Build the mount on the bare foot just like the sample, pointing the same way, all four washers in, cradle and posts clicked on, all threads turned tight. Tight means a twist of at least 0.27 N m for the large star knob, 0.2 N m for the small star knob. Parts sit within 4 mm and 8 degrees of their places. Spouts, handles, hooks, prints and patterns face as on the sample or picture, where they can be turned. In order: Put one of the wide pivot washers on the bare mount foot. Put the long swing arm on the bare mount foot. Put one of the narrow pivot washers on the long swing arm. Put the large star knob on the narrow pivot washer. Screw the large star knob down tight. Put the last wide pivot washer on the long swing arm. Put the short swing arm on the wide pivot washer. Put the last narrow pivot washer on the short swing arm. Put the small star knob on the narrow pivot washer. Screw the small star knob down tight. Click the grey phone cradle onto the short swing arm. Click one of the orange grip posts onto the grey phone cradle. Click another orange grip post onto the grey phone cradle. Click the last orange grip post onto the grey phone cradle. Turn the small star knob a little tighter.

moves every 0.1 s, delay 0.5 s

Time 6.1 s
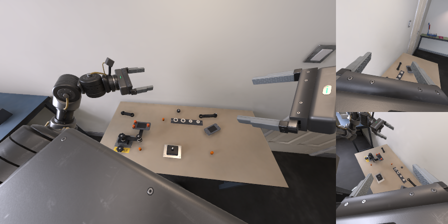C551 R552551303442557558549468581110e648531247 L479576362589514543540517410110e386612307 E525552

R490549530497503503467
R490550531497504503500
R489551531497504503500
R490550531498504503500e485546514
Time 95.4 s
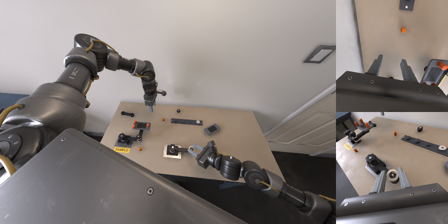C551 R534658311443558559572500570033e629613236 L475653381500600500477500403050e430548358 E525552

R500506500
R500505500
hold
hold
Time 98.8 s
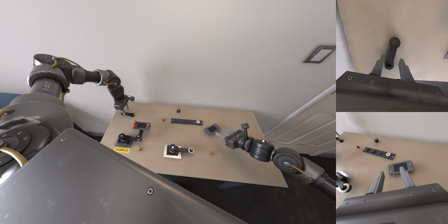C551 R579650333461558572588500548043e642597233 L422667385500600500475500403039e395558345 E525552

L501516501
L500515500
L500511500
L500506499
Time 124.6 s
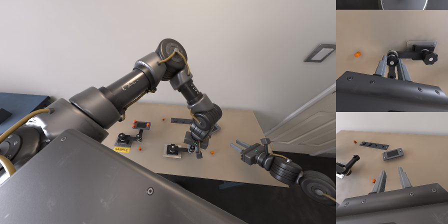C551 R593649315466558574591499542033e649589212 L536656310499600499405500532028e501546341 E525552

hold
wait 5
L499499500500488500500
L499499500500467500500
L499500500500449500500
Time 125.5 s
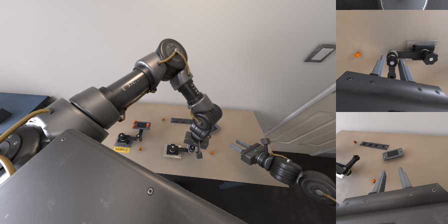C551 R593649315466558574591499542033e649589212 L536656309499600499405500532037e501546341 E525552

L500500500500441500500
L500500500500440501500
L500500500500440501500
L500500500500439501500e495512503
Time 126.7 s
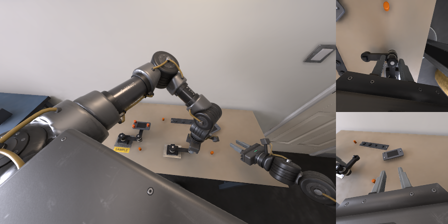C551 R593649315466558574591499542033e649589212 L536656309500600499485499401037e495558345 E525552

L500500500500439501500
L500500500500439500500e500499500
L500500499500439500500e500499500
L499500500500440501500e502497499
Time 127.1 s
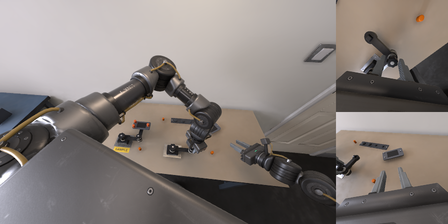C551 R593649315466558574591499542033e649589212 L536656310500600499560499420037e494561345 E525552

L500500500500440501500e502498499
L500500500500440501500e502498499
L500500500500440501500
L499500500500440501500e500500500
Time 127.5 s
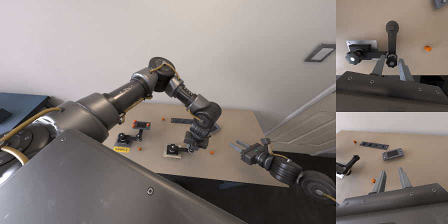C551 R593649315466558574591499542033e649589212 L536656310500600499597500478037e493562346 E525552

L499500500500439501500e502498499
L500500500500439501500
L500499500500440501500e497506501
L500500500500445500500e500499500
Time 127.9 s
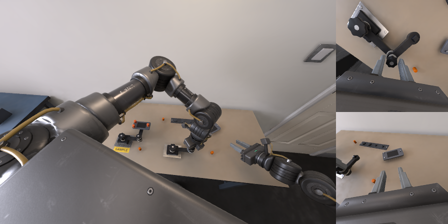C551 R593649315466558574591499542033e649589212 L536656310500600499579501561037e494561345 E525552

L500500500501455500500
L500500500500468500500
hold
L499500500500495500500
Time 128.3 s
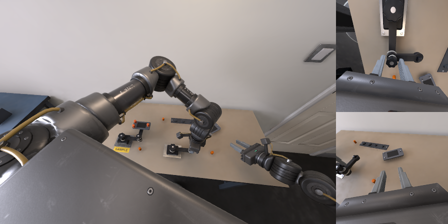C551 R593649315466558574591499542033e649589212 L536656310500600499511501599037e493562346 E525552

hold
L500500499500500500486
hold
L500500500
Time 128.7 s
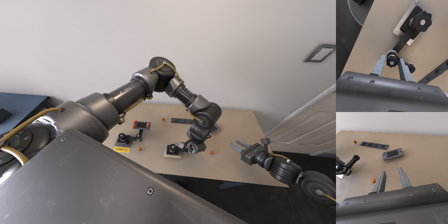C551 R593649315466558574591499542033e649589212 L536656310500600499467501595037e494561345 E525552

hold
hold
hold
L500500500500512500494e503494499
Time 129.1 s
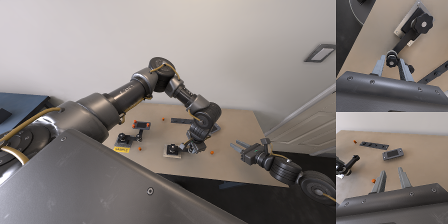C551 R593649315466558574591499542033e649589212 L536656310500600499466501594035e494562345 E525552

L500500500500533500500
L500500500500551500500
L500500500500559499500
L500500500500561499500e505486498
L500500500500561499500
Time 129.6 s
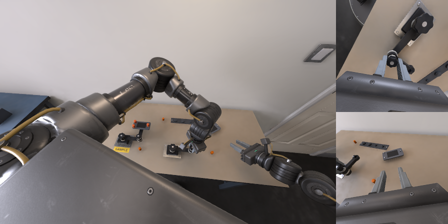C551 R593649315466558574591499542033e649589212 L536656310500600499466501594028e493562346 E525552

L500500500500561499500
L500500500500560499500e505487496
L500500500500560499500
L500500501500560499500
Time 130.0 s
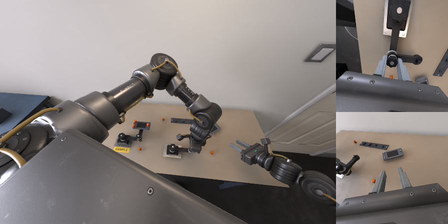C551 R593648315466558574591499542033e649589212 L536656309500600499539501592028e496557345 E525552

L500500501500560499500e505487497
L500500500500561499500
L500500500500561499500e503494498
L500500500500561499500
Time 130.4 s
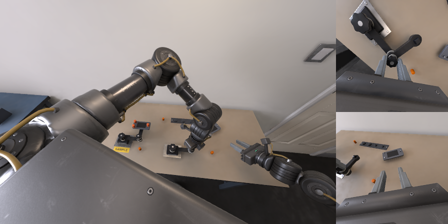C551 R593648315466558574591499542033e649589212 L536656309500600499593501536028e498552343 E525552

L500500500499561498500e498501501
L500500500499560498500e497502502
L500500500499560499500
L500500500499561499500e498500502
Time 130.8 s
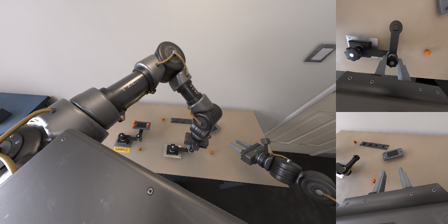C551 R593649315466558574591499542033e649589212 L536656310499600499591501459028e501548342 E525552

L500500500499561499500e498502501
L500500500499560499500e496504503
L500500500499560499500e497503502
L500500500499561499500
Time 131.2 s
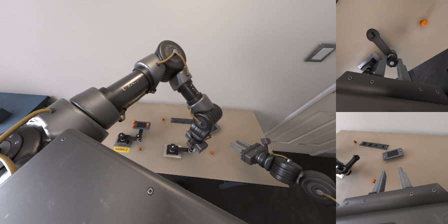C551 R593649315466558574591499542033e649589212 L536656309499600500535500406028e501548341 E525552

L500500500499560500500e499501501
L500500500499561500500
L500500500499561500500
L500500500499561500500e499501501
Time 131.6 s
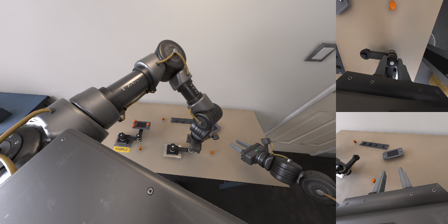C551 R593648315466558574591499542033e649589212 L536656310500600500457500410028e500548342 E525552

L500500500500556500500
L500500500500546500500
L500500500500531500500
L500500500500516500500
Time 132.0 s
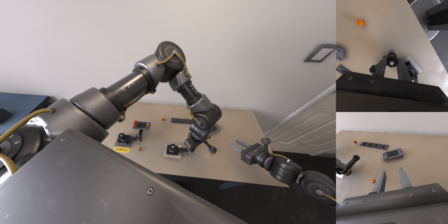C551 R593649315466558574591499542033e649589212 L536656310500600499406500466028e501547341 E525552

hold
hold
hold
L500500500500500500510
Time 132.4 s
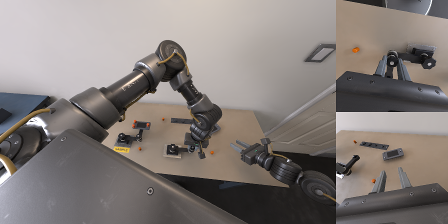C551 R593649315466558574591499542033e649589212 L536656310499600499404500527028e501547341 E525552

hold
hold
hold
L499500500500488500500
L499500500500467500500
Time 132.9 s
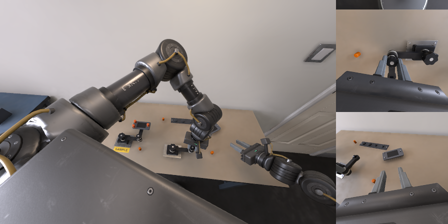C551 R593649315466558574591499542033e649589212 L536656310499600499405500532028e501546341 E525552

L499500500500449500500
L500500500500441500500
L500500500500440500500
L500500500500439501500
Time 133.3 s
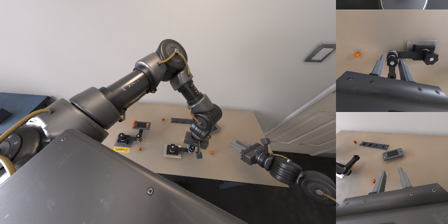C551 R593649315466558574591499542033e649589212 L536656310499600499404500528038e501547341 E525552

L500500499500439501500
L500500500500439501500
L500500500500440501500e496510502
L500500500501440501500
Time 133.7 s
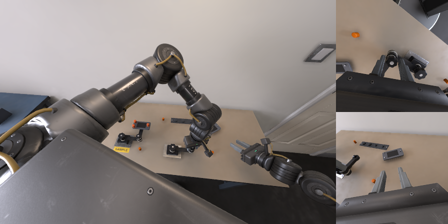C551 R593649315466558574591499542033e649589212 L536656310500600499405500468038e499550343 E525552

L500500500501439501500
L499500500501439500500
L500500500500439500500
L499500500500439500500e497506501
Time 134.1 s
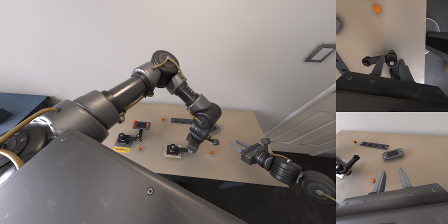C551 R593649315466558574591499542033e649589212 L536656310500600499465498406038e496557345 E525552

L500500500500440501500e502498499
L500500500500440501500
L500500499500440501500e500501500
L500500500500440501500e502498499
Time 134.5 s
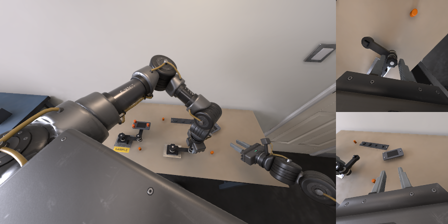C551 R593649315466558574591499542033e649589212 L536656310500600499534499406038e494560345 E525552

L500500500500440501500
L500500500500440501500e500500500
L499500500500439501500e500499500
L500500500501440501500
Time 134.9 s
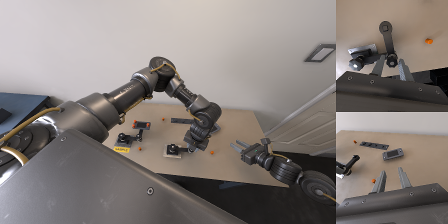C551 R593649315466558574591499542033e649589212 L536656310500600499595500468038e493562346 E525552

L500500499501439501500e500501500
L500500499500439500500e502498499
L500499500500439500500
L499500500500440501500e499497501
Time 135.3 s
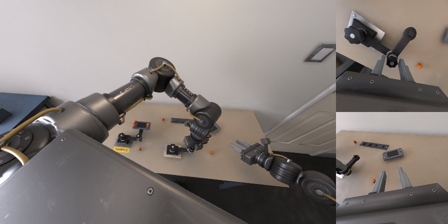C551 R593648315466558574591499542033e649589212 L536656310500600498594501535038e494562345 E525552

L499500500500445501500e502497499
L500500500500454501500
L500500500500468500500
L500500500500484500500
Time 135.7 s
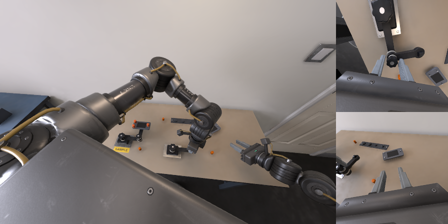C551 R593649315466558574591499542033e649589212 L536656309500600499531501595038e494561345 E525552

hold
L500500500500500500500
L500499500500500500485
hold
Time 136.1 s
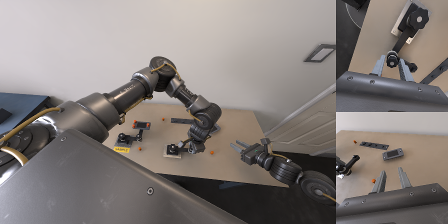C551 R593649315466558574591499542033e649589212 L536656310500600499470501595038e494562345 E525552

hold
hold
L500500500500512500500
L500500500500533500494
L500500500500551499500e504488499
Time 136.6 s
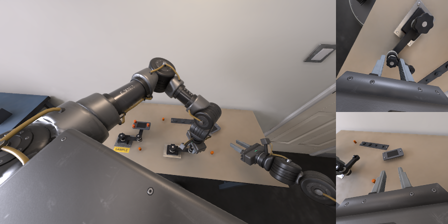C551 R593649315466558574591499542033e649589212 L536656310500600499466501594030e494562345 E525552

L500500500500559499500
L500500500500561499500
L500500500500561499500
L500500500500561499500e506485497
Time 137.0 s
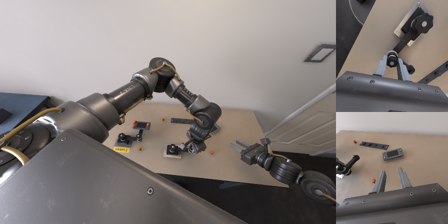C551 R593649315466558574591499542033e649589212 L536656310500600499469501595028e494562345 E525552

L500500500500560499500
L500500500500561499500
L500500500500561499500
L500500500500560499500e507487495
